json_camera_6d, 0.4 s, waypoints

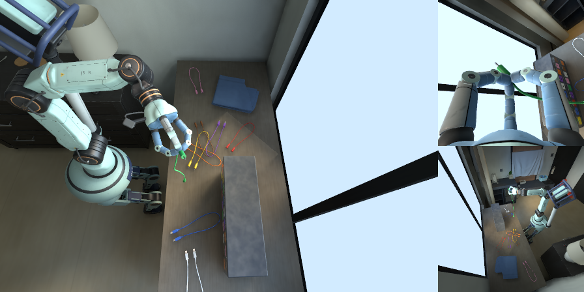R -102 16 565, 50 86 -8, -14 17 97, 1, tips 0 -8 129, 8 2 133, -9 2 133. Base. Camera 1208, 5 -45 -89
{"arm": {"position": [-0.102, 0.016, 0.565], "rotation": [-0.857, 0.471, -0.211, -0.144, 0.175, 0.974], "gripper": 0.001, "thumb": [0.000, -0.008, 0.129], "index": [0.008, 0.002, 0.133], "middle": [-0.009, 0.002, 0.133]}, "base": [0.000, 0.000, 0.000]}

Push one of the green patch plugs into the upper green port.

{"arm": {"position": [0.019, -0.070, 0.521], "rotation": [-0.683, 0.665, -0.303, -0.072, 0.351, 0.934], "gripper": 0.000, "thumb": [0.000, -0.003, 0.126], "index": [-0.006, -0.004, 0.122], "middle": [0.006, -0.004, 0.122]}, "base": [0.000, 0.000, 0.000]}
